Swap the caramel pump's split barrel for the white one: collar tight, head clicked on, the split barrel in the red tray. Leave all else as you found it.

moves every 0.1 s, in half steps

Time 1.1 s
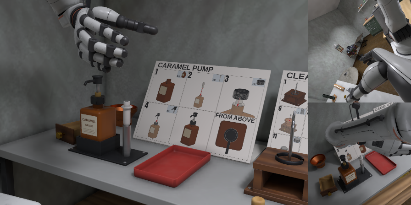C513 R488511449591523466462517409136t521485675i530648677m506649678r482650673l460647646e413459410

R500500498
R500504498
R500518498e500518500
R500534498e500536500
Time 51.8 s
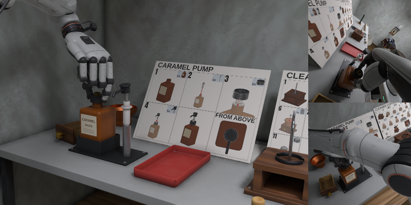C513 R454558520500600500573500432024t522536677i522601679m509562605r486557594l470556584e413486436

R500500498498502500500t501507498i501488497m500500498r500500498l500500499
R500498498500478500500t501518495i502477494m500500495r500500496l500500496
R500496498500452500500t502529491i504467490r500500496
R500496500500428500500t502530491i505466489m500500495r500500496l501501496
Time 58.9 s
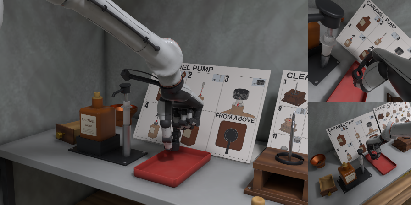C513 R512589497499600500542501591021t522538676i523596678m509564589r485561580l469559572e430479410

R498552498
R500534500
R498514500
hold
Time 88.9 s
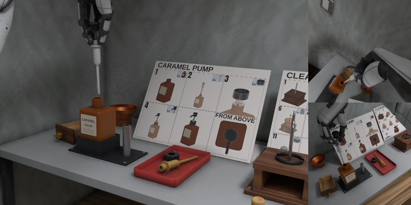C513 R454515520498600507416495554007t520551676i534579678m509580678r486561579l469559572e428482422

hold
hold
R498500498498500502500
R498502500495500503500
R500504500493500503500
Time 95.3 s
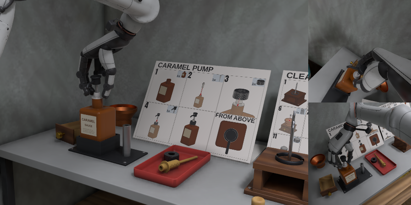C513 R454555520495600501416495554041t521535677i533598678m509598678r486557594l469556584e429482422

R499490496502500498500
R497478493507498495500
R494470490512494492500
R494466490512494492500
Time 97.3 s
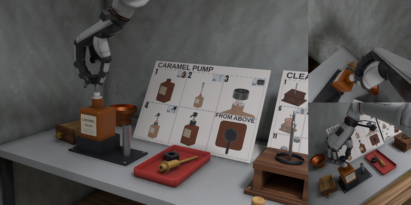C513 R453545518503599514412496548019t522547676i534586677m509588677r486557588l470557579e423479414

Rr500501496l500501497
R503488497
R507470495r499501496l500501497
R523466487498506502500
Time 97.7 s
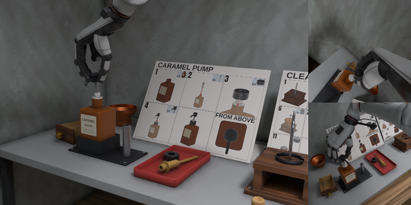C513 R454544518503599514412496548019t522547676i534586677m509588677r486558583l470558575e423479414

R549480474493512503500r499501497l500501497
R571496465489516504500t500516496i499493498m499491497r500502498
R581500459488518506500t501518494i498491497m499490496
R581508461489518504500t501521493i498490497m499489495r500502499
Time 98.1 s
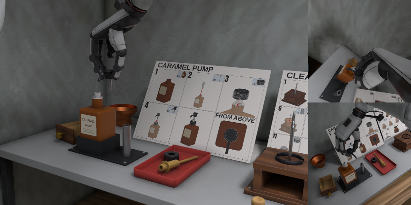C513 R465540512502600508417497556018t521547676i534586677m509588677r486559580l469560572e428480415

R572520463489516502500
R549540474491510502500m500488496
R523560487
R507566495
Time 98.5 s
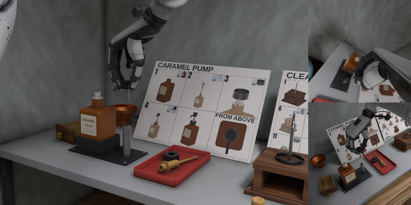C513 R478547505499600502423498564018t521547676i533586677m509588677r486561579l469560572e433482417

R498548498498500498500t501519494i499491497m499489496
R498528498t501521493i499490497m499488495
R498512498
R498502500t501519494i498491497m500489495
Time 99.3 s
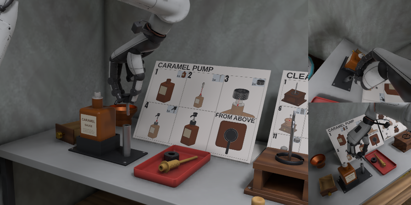C513 R479557505500600501423499564018t521547676i533586677m509588678r486561579l469560572e433482417

R497522497503500505500
R497526497503500503500
R498522498
R498518498t500516495i499493498m500491496
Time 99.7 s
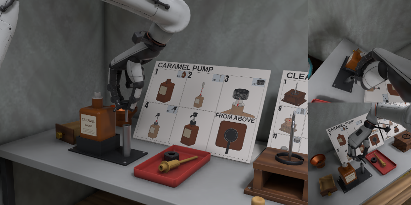C513 R478562505498600503423496564018t521547676i533586677m509588678r486561579l469560572e434482417

R500518498t500514496i499494498m500492497
R498518498
R498516498
hold
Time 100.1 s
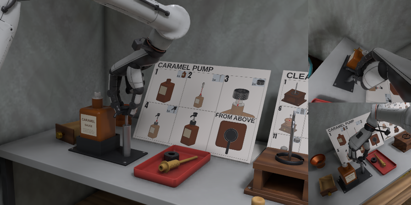C513 R478566505498600503424497564019t521547676i533586677m509588678r486561579l469560572e434483418

hold
R498498498
hold
R498500498
R500510498
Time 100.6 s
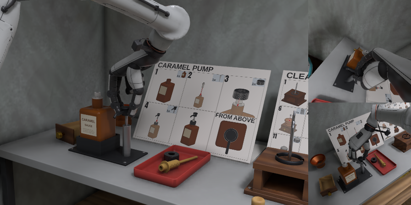C513 R478566505498600503424496564019t521547676i533586677m509588678r486561579l469560572e434482418

R500522498
R498528498
R498528500
R498520500
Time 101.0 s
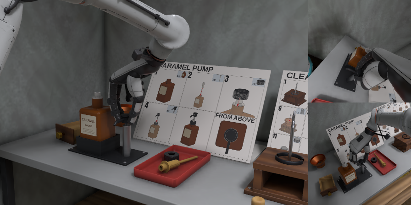C513 R478573505498600502424497564019t521547676i533586677m509588678r486561579l469560572e435483419

R498514498
R498508498t500516495m499491496
Rt500515496m499492497
Rt500516495
Rt500519494i499493498m500490496
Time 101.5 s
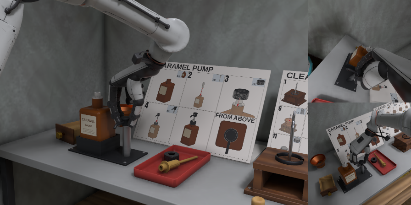C513 R478574505498600503424496564018t521547676i533585677m508588677r486561579l469560572e435483419

Rt500515495i499494498m500492497
Rt500505499i500498500m500497499
R498498500t500499500i500501500m500501500
Rt500499500i500502500
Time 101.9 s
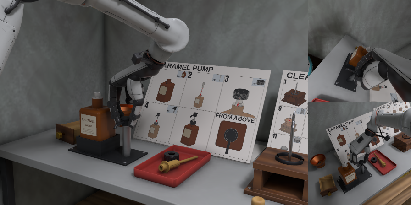C513 R478574505498600503424496564021t521545676i533586677m508589677r486561579l469560572e435483419

Rt500499500i500502500m500502500
Rt500498500i500503500m500503500
Rt500494500i500506500m500506500r500499502l500499502
Rt501487500i500512500m500511500r500496504
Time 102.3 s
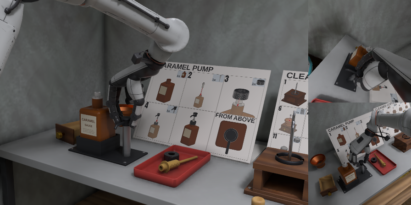C513 R478574505498600503424496564032t521540676i533592677m509594677r486560581l469559573e435483419

Rt501486500i500514500m500513500r500498508l501497507
Rr500499506l501498504
Ri500505501r500500504l501498507
R498490500502500500500m501506501r500500503l501499506
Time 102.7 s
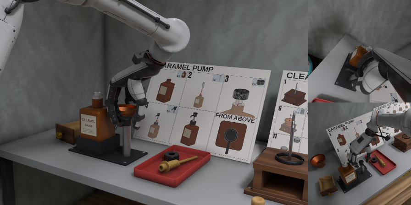C513 R478574505498600503424496564054t521528676i533605678m508602677r486557588l470556581e435483419

R496466499505500497500m501506501r500500503
R501448496506506491500m501506501r500500503
R516448493501520486500m500501501r500500503l500500501
R533464489495536485500m500498500r500500503
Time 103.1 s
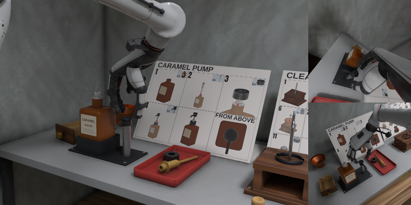C513 R481565504505600504430500572057t522527676i533605678m509608678r486557592l470556584e431481414

R548484488492550488500
R556500488492562492500
R558508488494566492500
R554510488495566493500
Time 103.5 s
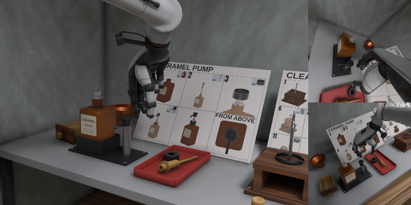C513 R492565502509599495464508593056t522527676i533605678m509606678r486557594l470556584e426478410

R548514486501564496500
R546520488505564497500
R546528488507562497500
R546536486508562500500
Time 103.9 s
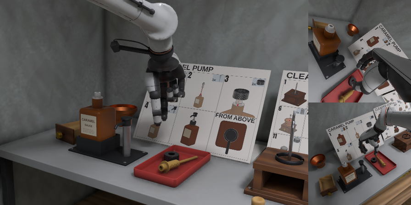C513 R503571499505600492517507598056t522527676i533605678m509606678r486557594l470556584e424477407

R544542487512560503500
R535542489512556501500
R527538490512548501500
R516526493510532500500
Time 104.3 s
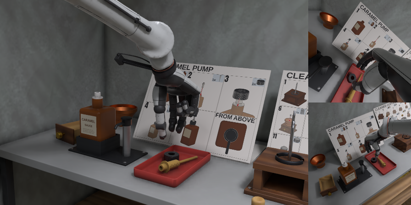C513 R510579497499600499553501585056t522527676i533605678m509606678r486557594l470556584e423477406

R507514495504516499500
R500506498
hold
R500500498
hold
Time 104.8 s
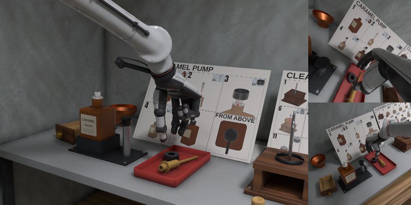C513 R511581497500600500557500582056t522527676i533605678m509606678r486557594l470556584e423477406

hold
R498522498
R498546498
R500556498
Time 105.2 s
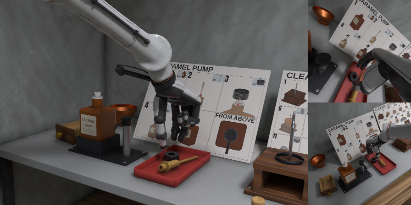C513 R511587497500600500557500582056t522527676i533605678m509606678r486557594l470556584e425478407

R500552498
R498546498
R498540498
R498524498
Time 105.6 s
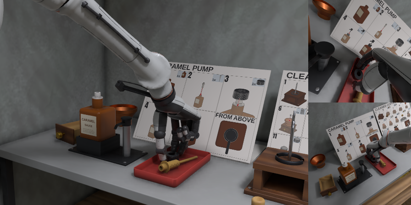C513 R511596497500600500557500582056t522527676i533605678m509606678r486557594l470556584e428479410

hold
hold
Rt500502500i500496500m499497500
R500498500t500508500i500491500m499491500
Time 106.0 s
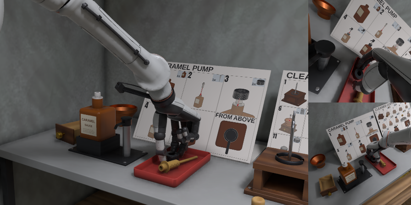C513 R511597497500600500557500582053t522529676i533602678m509604678r486557594l470556584e429479411

Rt500511500i500489500m500488500
Rt500510500i500494500m500495500
Rt500503501i500496500m500496500
Rt501510498i499493498m500494498r500500499l501500499
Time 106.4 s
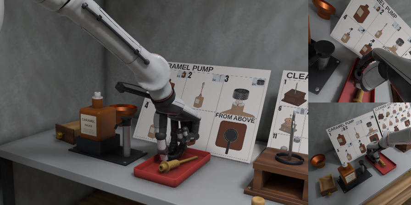C513 R511597497500600500557500582037t522536677i534594679m509596678r486557594l470556584e429479411

Rt502523493i498486496m500487495r500500496l501501496
Rt503529490i498485495m499486494
Rt502525492i499487496m499488495r500500496l501501496
Rt502523493i499488496r500500496l501501497
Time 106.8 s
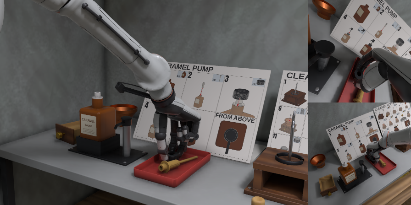C513 R511597497500600500557500582034t522538676i534593678m508594677r486557589l470557580e429479411

Rt502524493i498487496r500500496l500501497
Rt502526492r499501496l500501497
Rt502528491i498486496m500487495r499501496l500501497
R498494498t503529491r500501496l500501497
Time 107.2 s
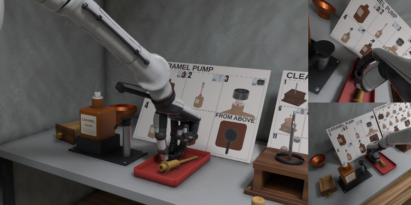C513 R511597497500600500557500582034t521538676i534593678m509594677r486558583l469558575e429479411

R498472498503502497500m500486495r500501497l500501497
R497448497506500493500r500501497
R492426498506492491500r499502498
R488416499502482490500t503527492m499487495l500500499
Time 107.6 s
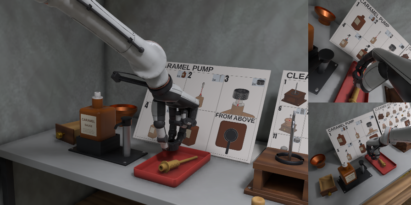C513 R511588497505600503555495583034t522538676i534593678m509594677r486559580l469559573e423477406

R481398502498472489500
R472388506494462490500
R457392511492452492500t503526493i498487497m500488496r500501499
R441404517489444493500
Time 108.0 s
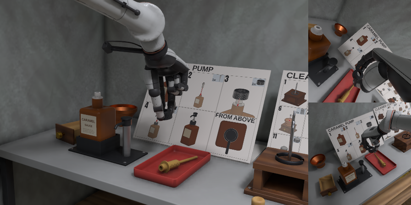C513 R505565498512599503530494595034t522538676i534593678m508594677r485560579l469559572e416476400

R429424523487438495500
R422440528484432498500t502524493
R413452532483426502500t502523494i498488496m500489496
R408456535484426507500t502522494
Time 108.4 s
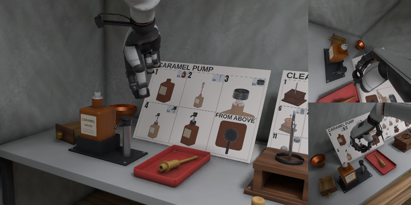C513 R486550505516599499473505596034t522538676i534593678m509594678r486561579l469559572e416476401

R410464535488428510500t502521494m500490496
R412468536491428512500t502522494
R414474536493432513500t502523494m500489496
R416480538495436515500t502525493i498487497m500488496
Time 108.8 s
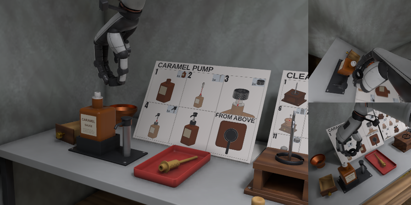C513 R467543513511599501428507569034t522537676i534593678m509594677r486561579l469559572e422478411

R423494540494442517500t502526493
R434504538496450518500
R455514525496468516500t503525493i498487496
R479518510498486510500t502523494i498488496m499489496
